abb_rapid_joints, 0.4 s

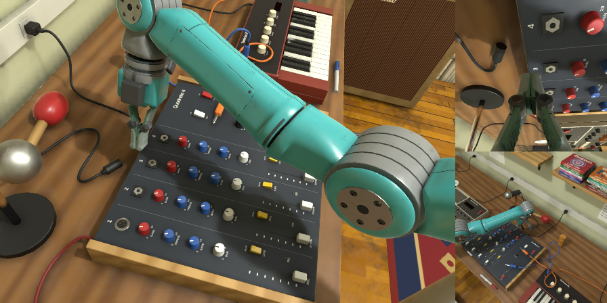R joints 27 54 49 18 -109 -108, 1004 -273 98, 2 32 -95, -100 6 0, 0. Camera 808 95 576, 6 -64 -77, -97 -23 12
MoveAbsJ [26.5,54.2,48.6,18.5,-109.4,-107.9], vmax, fine, tool0;
g_MoveTo 0.0;

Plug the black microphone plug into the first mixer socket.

MoveAbsJ [25.0,54.3,47.4,16.5,-103.3,-91.3], vmax, fine, tool0;
g_MoveTo 34.0;
